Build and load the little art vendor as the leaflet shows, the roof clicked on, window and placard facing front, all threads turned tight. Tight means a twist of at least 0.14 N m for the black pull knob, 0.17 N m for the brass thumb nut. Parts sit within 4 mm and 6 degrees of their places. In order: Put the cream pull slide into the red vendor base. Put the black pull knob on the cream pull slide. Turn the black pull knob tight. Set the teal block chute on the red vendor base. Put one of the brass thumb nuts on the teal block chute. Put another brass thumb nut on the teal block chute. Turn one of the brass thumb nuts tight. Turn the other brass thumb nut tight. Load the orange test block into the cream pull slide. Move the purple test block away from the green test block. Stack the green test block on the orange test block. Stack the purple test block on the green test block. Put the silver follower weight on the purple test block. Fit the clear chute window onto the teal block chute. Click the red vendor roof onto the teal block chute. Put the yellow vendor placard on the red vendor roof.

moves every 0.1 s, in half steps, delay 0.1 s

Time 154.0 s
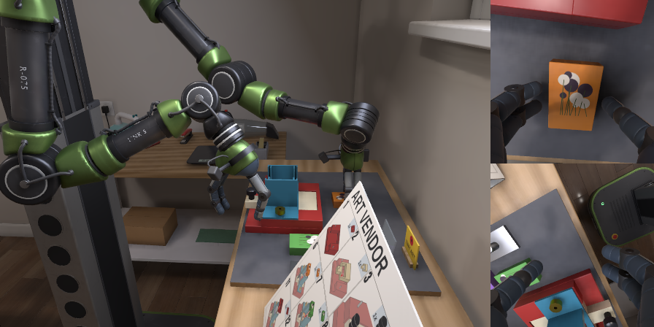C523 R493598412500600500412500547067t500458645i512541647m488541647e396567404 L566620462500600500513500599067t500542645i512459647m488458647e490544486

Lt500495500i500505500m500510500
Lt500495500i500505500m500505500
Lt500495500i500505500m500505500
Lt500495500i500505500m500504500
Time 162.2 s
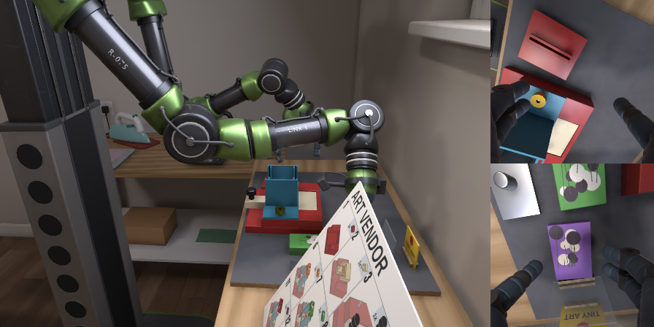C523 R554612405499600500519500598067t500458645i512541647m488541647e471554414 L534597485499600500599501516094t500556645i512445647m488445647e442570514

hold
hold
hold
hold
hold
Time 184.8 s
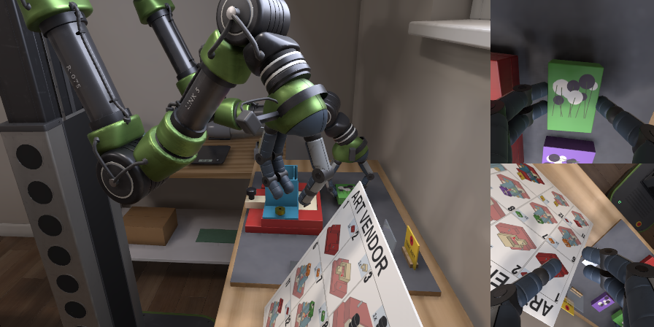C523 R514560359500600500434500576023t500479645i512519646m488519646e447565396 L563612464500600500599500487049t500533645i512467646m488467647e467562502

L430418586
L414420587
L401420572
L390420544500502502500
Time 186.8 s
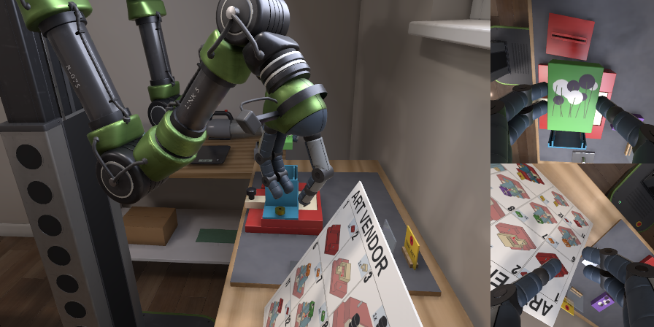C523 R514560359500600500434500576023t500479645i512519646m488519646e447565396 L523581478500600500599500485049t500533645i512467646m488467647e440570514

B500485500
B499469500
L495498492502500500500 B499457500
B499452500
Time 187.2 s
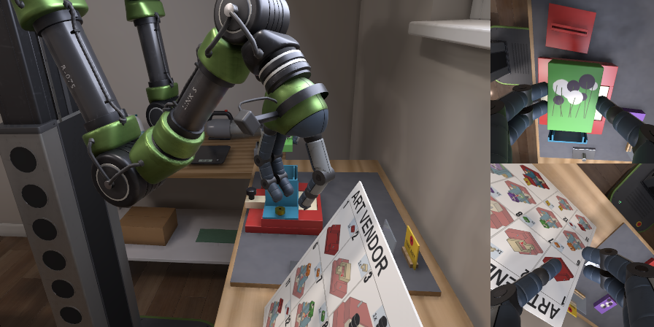C523 R513559353500600499434500575023t500479645i512519646m488519646e446565390 L522581472500600499599500485049t500533645i512467646m488467647e439570508

B499456500
B499466500
B500483500
hold
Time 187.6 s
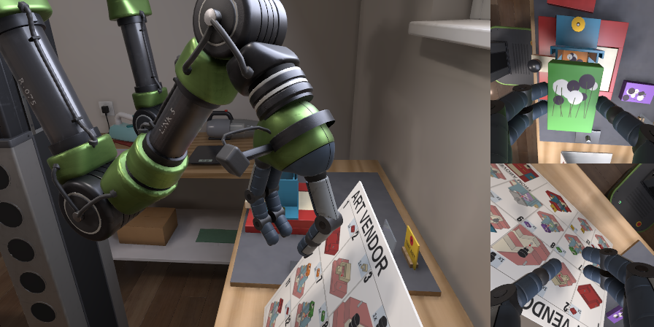C523 R510561331500600501435499576023t500479645i512519646m488519646e443565373 L518580450500600501599500485049t500533645i512467646m488467647e436570490

hold
hold
hold
hold
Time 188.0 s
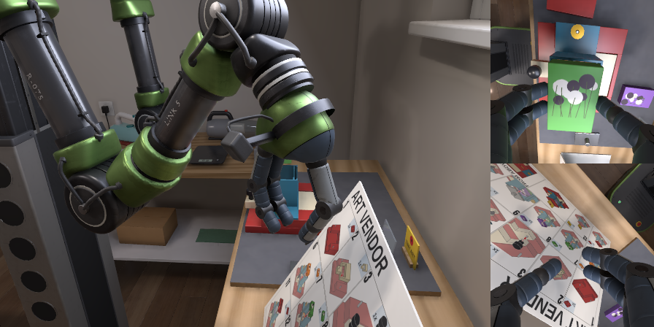C523 R511560336500600499434500575023t500479645i512519646m488519646e443565372 L519581455500600500599500485049t500533645i512467646m488467647e436570490

hold
hold
hold
hold
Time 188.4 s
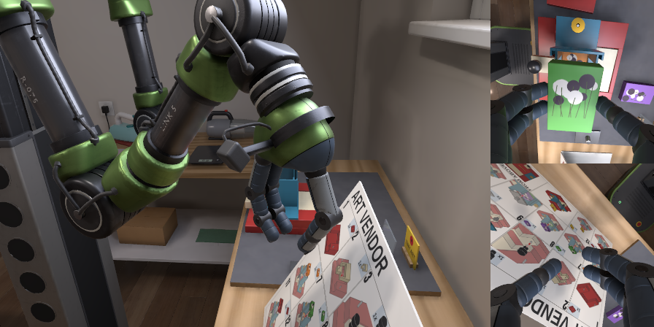C523 R510560333500600500435500576023t500479645i512519646m488519646e443565372 L519581452500600500599500485049t500533645i512467646m488467647e436570489

hold
hold
hold
L500514498
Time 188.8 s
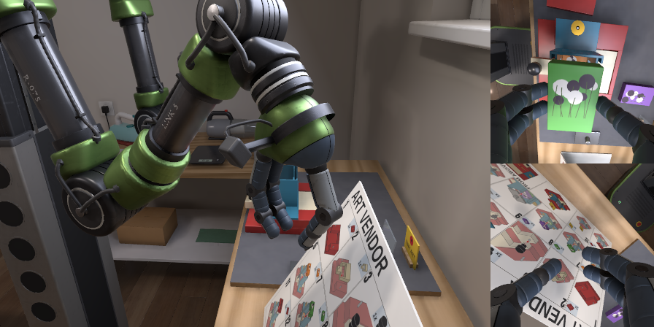C523 R511560334500600500434500576023t500479645i512519646m488519646e443565372 L519581453500600500599500485049t500533645i512467646m488467647e436570490

L502528500
L502542502
L500542502
L498530502
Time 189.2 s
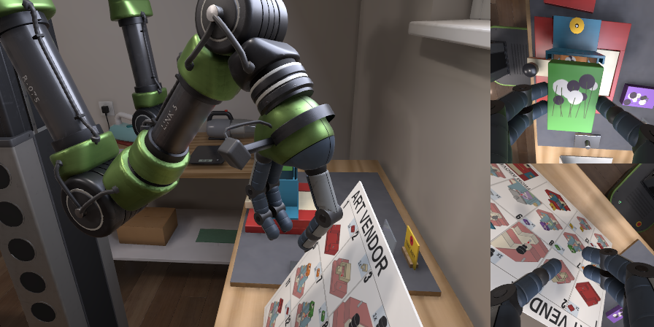C523 R511560334500600500434500576023t500479645i512519646m488519646e443565372 L520586453499600500599501485049t500534645i512467646m488467647e435570490

hold
hold
hold
L498504502
L500510504
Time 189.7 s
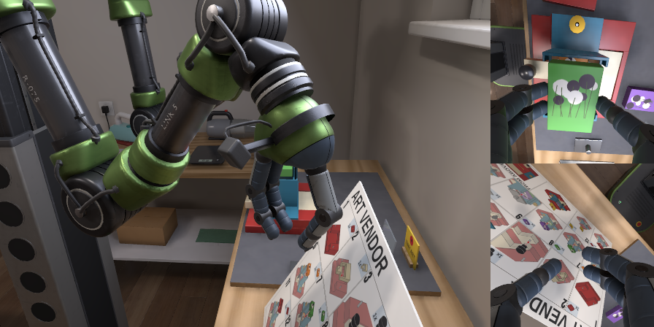C523 R511560334500600500434500576023t500479645i512519646m488519646e443565372 L520588453500600500599500485049t500533645i512467646m488467647e433570491

L500514504
L498516502
L498526500
L498538500
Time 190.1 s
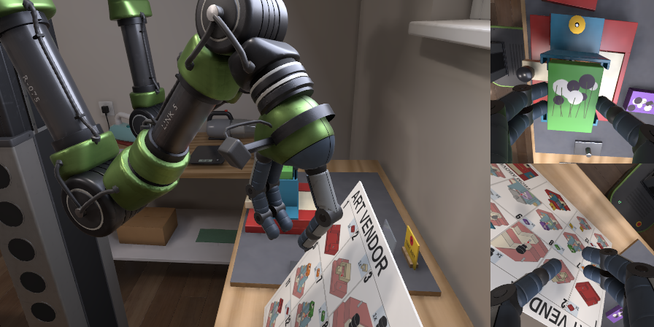C523 R511560334500600500434500576023t500479645i512519646m488519647e443565372 L520591453500600500599500485049t500533645i512467646m488467647e432570492

L498550502
L498558502
L498562502
L498562502
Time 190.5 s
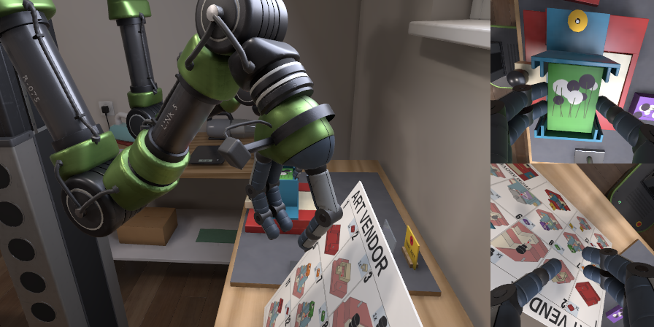C523 R511560334500600500434500576023t500479645i512519646m488519646e443565372 L520599453499600500599501485049t500534645i512467646m488467647e429570493

L498554500
L498544502
L498526502
hold
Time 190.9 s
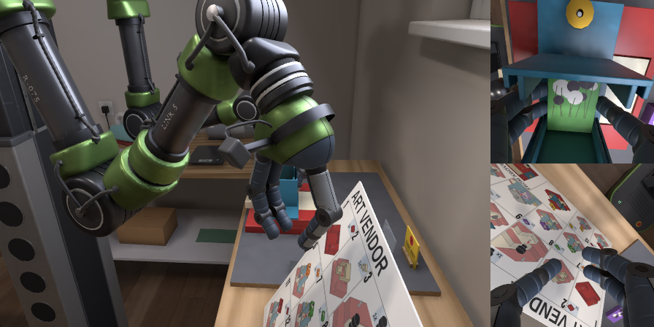C523 R511560334500600500434500576023t500479645i512519646m488519646e443565372 L520609453499600500599501485049t500533645i512467646m488467647e427570494

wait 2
Lt500494499i500504499m500505499
Lt500499500i500500501m500500501
Lt500502500i500499500m500499500
Lt500503500i500497500m500497500
Lt500504500i500496500m500496500
L498500500t500507500i500494500m500493500
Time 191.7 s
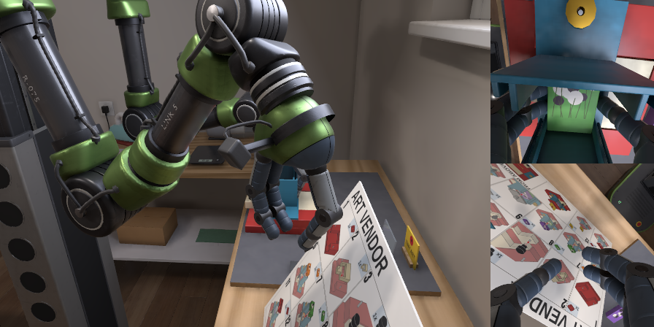C523 R511560334500600500434500576023t500479645i512519646m488519646e443565372 L520610453500600500599500485054t500536645i512465646m488465647e427570494

Lt500505500
Lm500494500
Li500498500
Lm500497500
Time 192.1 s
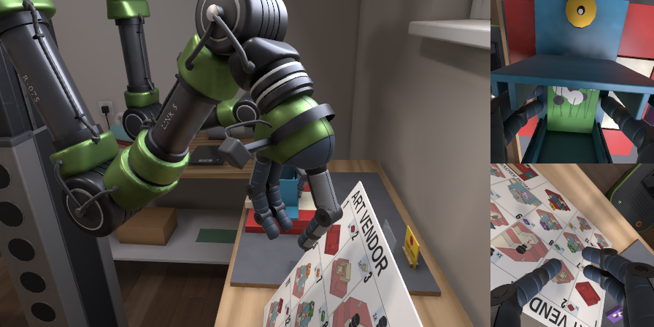C523 R511560334500600500434500576023t500479645i512519646m488519646e443565372 L520610453500600500599500485065t500541645i512460647m488459647e427570494

L498490502m500499500
L498476502m500501500
L498448502
L500418500
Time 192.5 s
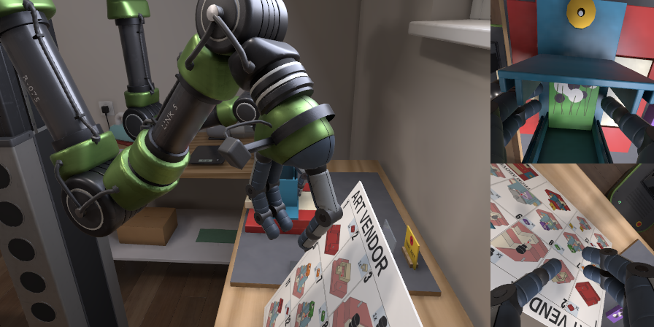C523 R511560334500600500434500576023t500479645i512519646m488519646e443565372 L520607453500600500599500485066t500541645i512459647m488458647e427570494

L504396500500496502500t500501500i500499500
L510388501500490502500
L538412505500468500500
L575462511500438500500
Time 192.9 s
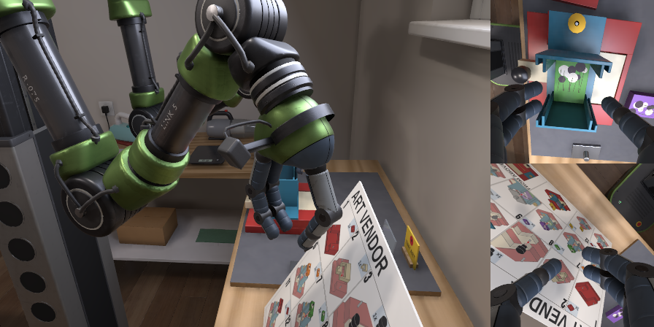C523 R511560334500600500434500576023t500479645i512519646m488519646e443565372 L522589453499600500600501491066t500542645i512459647m488458647e435570490

L608508510500412500500
L620536503500398500500
L618544484500394498500
L608548463502394498500
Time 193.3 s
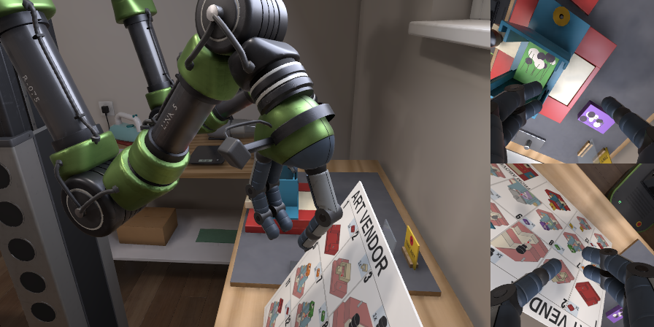C523 R511560334500600500434500576023t500479645i512519646m488519646e443565372 L539592454499600499592502538067t500542645i512459647m488459647e448568484

L594546438502394498500
L582546413502394498500
L571550406502400498500
L558560413502414498500
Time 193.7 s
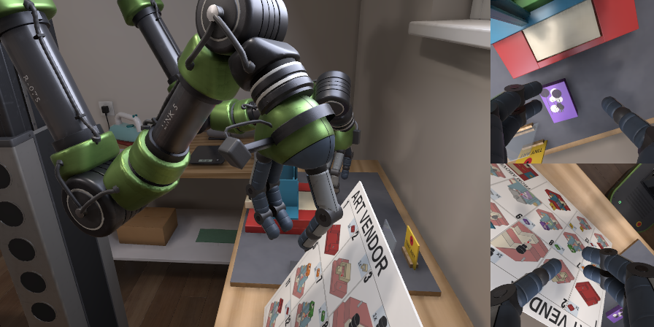C523 R511560334500600500434500576023t500479645i512519646m488519646e443565372 L555600443499600499551501586067t500542645i512459647m488459647e469559472

L538564439500438498500
L517558467500464498500
L503544490
hold
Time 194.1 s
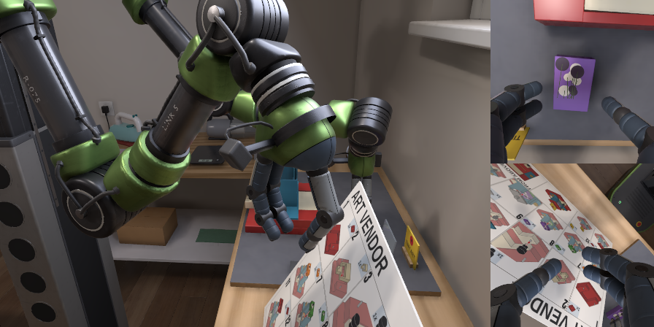C523 R511560334500600500434500576023t500479645i512519646m488519646e443565372 L562612432500600501518499598067t500542645i512459647m488459647e485544459

L496508504
hold
hold
hold
L498514504498502500500
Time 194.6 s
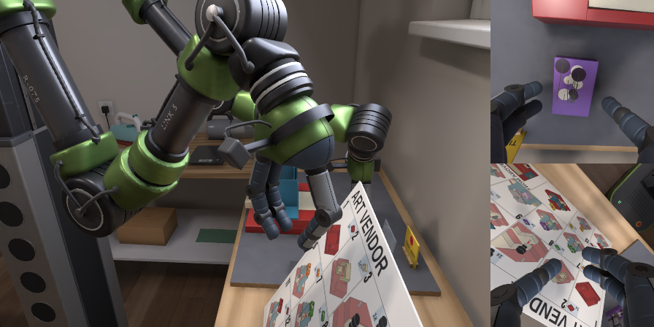C523 R511560334500600500435500576023t500479645i512519646m488519646e443565372 L562613432500600500518500598067t500542645i512459647m488459647e485543459

L498528504
L496538504
L496538504500502502500
L498526504
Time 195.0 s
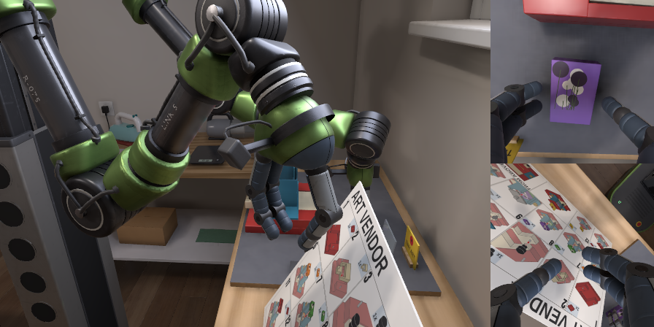C523 R511560334500600500434500576023t500479645i512519646m488519646e443565372 L562618432500600500519500598067t500542645i512459647m488459647e486543459

L498512502500502500500
hold
Lt500496500i500504500m500504500
Lt500495500i500505500m500505500
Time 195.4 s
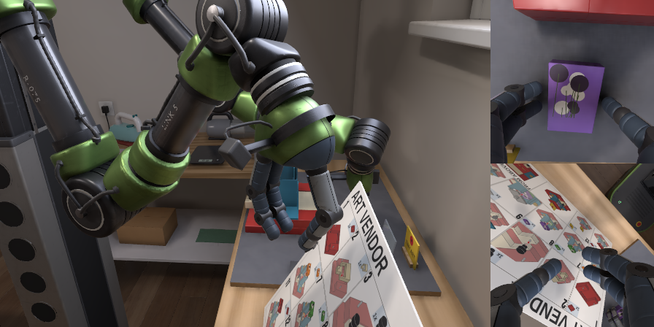C523 R511560334500600500434500576023t500479645i512519646m488519646e443565372 L562620432500600500520500598066t500542645i512459647m488459647e487542459

Lt500495500i500505500m500505500
Lt500495500i500505500m500505500
Lt500495500i500505500m500505500
Lt500499500i500501500m500501500
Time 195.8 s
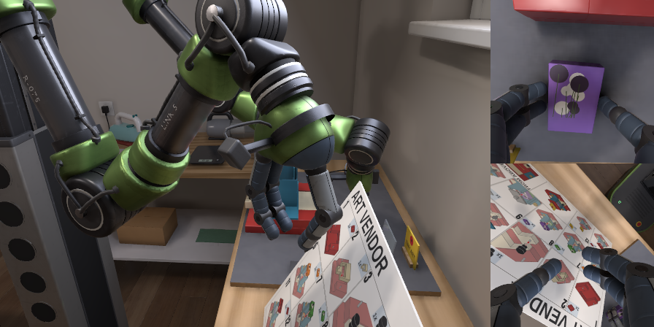C523 R511560334500600500434500576023t500479645i512519646m488519646e443565372 L562620432500600500520500598055t500536645i512464647m488464647e486542459

Lt500494499i500504499m500504499
Lt500488498i500509499m500509499
Lt500482496i500514497m500514497
hold
Lt500483496i500515497m500515497
Lt500485497i500514498m500514498
Lt500486497i500513498m500513498
Li500512498m500512498
Lt500487498i500511498m500511498
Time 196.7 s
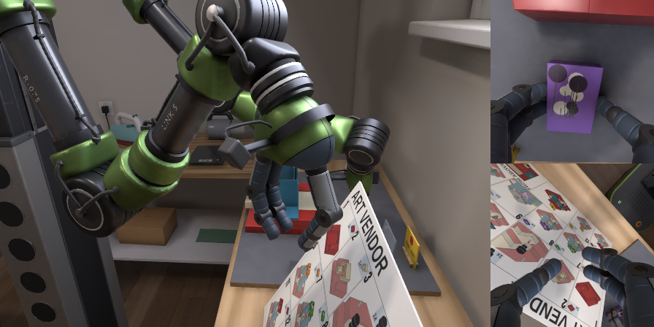C523 R511560334500600500434500576023t500479645i512519646m488519646e443565372 L562620432500600500520500598049t500533645i512467647m488467647e486542459

Lt500488498m500510498
Lt500489498i500510498
hold
L498496504i500509498m500509498
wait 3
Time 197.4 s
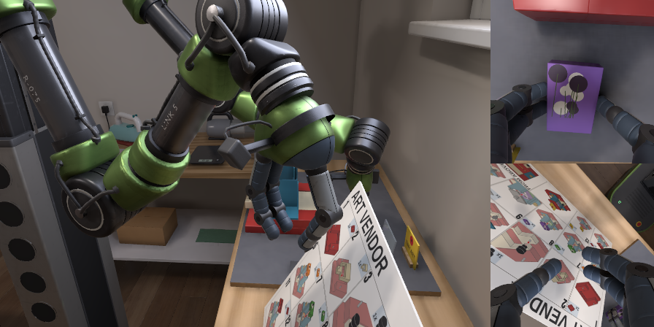C523 R511560334500600500434500576023t500479645i512519646m488519646e443565372 L562620432500600500520500598049t500533645i512467646m488467647e486542459

L498480502
L498460504
L494426503500504500500
L487400507500512500500
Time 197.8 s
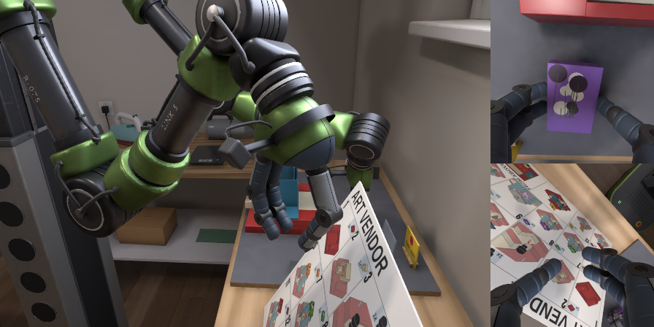C523 R511560334500600500434500576023t500479645i512519646m488519646e443565372 L562614433500600500520500598049t500533645i512467646m488467647e485544460

L471384513500528500500
L452384524500546500500
L426400538500572500500
L405418548500594500500
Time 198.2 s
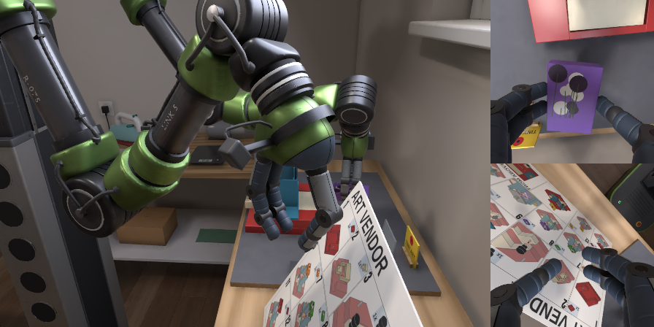C523 R511560334500600500434500576023t500479645i512519646m488519646e443565372 L557597435500600499537501593049t500533645i512467646m488467647e478550463

L393440555500608500500
L389454556500612500500
L391462557502614500500
L393466557502612500500
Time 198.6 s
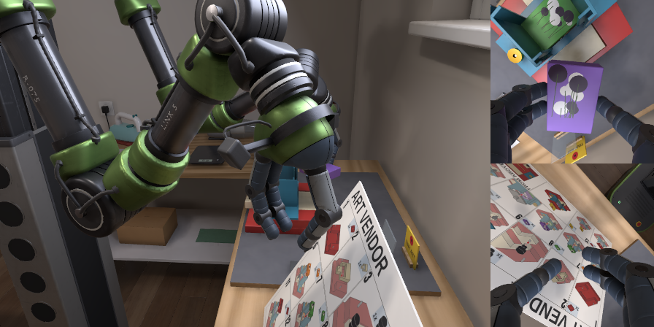C523 R510560334500600500434500576023t500479645i512519646m488519646e443565372 L539587443500600499585501553049t500533645i512467646m488467647e459563475

L397478553502608500500
L405494548500598500500
L435516532500566500500
L466530517500534500500
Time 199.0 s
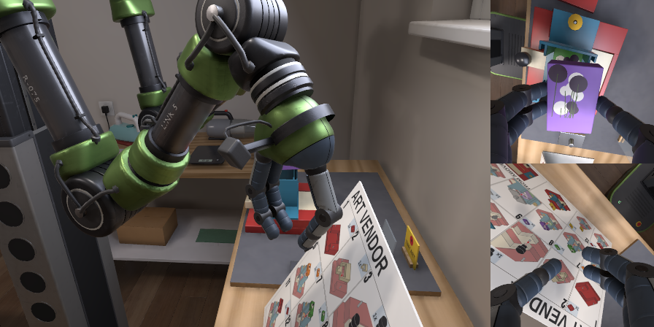C523 R511560334500600500434500576023t500479645i512519646m488519646e443565372 L521584453500600500599500489049t500533645i512467646m488467647e436570490

L490528505
hold
hold
hold
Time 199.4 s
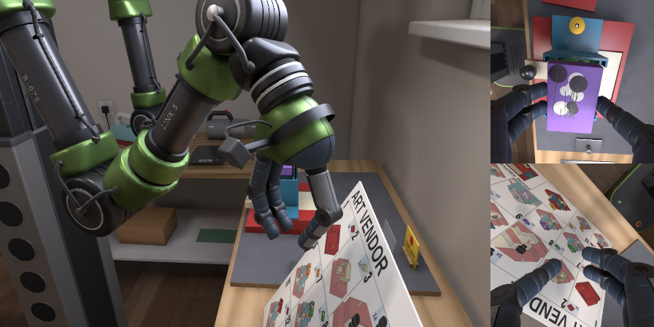C523 R511560334500600500434500576023t500479645i512519646m488519646e443565372 L520588453499600500599501484049t500533645i512467646m488467647e433570491

hold
L498506502
L498512502
L498518502
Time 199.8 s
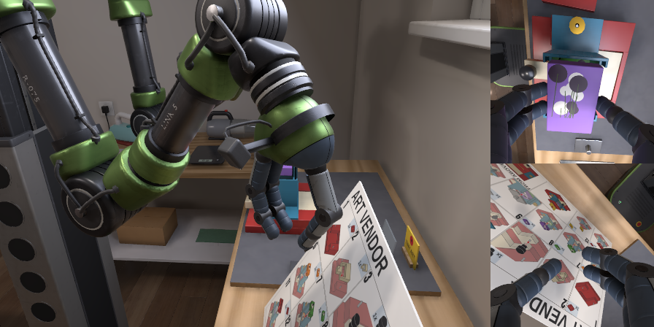C523 R511560334500600500434500576023t500479645i512519646m488519646e443565372 L520589453499600500599501485049t500533645i512467646m488467647e433570491

L498518502
L498526502
L498536502
L498552502
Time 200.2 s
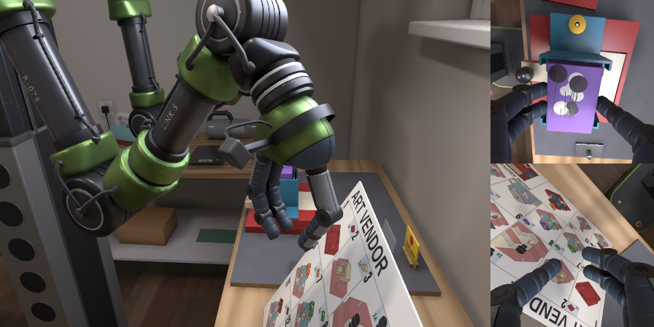C523 R511560334500600500434500576023t500479645i512519646m488519646e443565372 L520594453499600501599501485049t500533645i512467646m488467647e431570492

L498558502
L498556502
L498546502
L500528500
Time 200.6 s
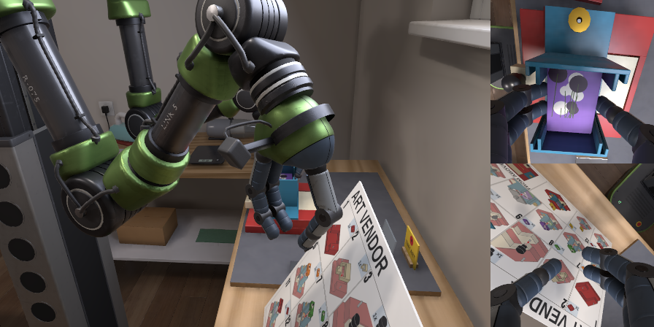C523 R511560334500600500434500576023t500479645i512519646m488519646e443565372 L520602453499600501599501485049t500533645i512467646m488467647e429570493

L498514500
hold
hold
L498500502
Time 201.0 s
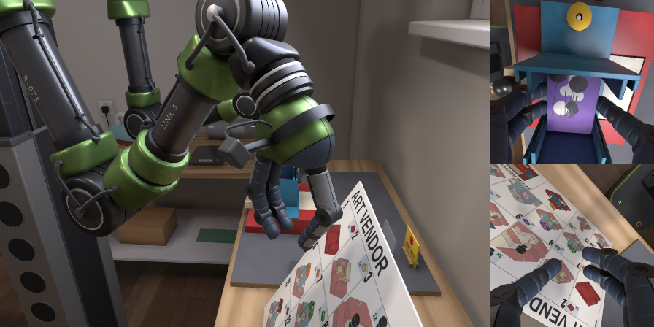C523 R511560334500600500434500576023t500479645i512519646m488519646e443565372 L520605453499600500599501485049t500533645i512467646m488467646e428570494

R498500504 Lt500491498i500508499m500508499
R497508516500504500500 Lt500497500i500503500m500503500
R493518532500512500500 Lt500501500i500499500m500499500
R486538563500522500500 Lt500502500i500498500m500498500
R484556593500532500500 Lt500503500i500497500m500497500
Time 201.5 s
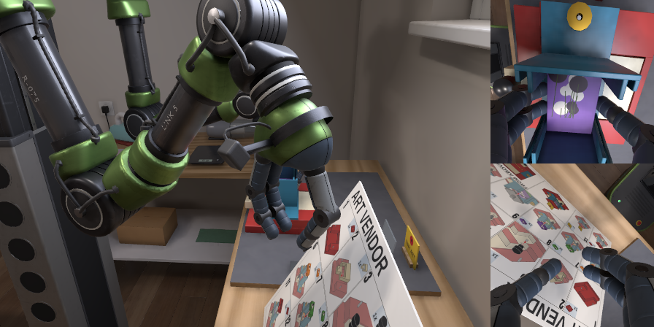C523 R510562337500600500438500578023t500479645i512519646m488519646e440566374 L520605453499600501599501485052t500535645i512466647m488466647e428570494

R484570615500540500500 Lt500504500i500496500m500496500
R489578626500546500500 L498496502t500506500i500494500m500494500
R501584627500548500500 L498484502
R515588626500550500500 L498466500
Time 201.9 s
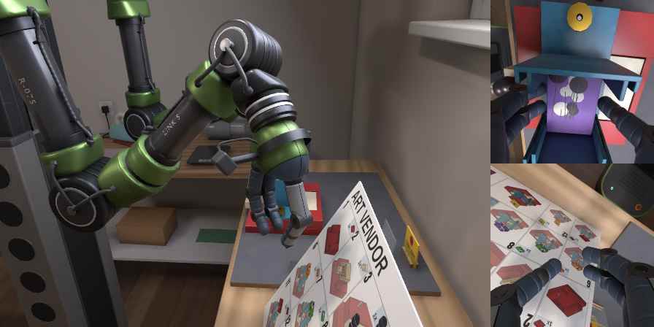C523 R508573354500600500455500589023t500479645i512519646m488519646e432569381 L520605453499600501599501485059t500538645i512462647m488462647e428570494

R534588619500550500500 L500436500t500502500
R552586615500550498500 L500412504500498500500t500496500i500504500m500504500
R569584607500546496500 L498408526500490500500t500488500i500512500m500512500
R578582599501542494500 L495426556500478500500i500512500m500512500
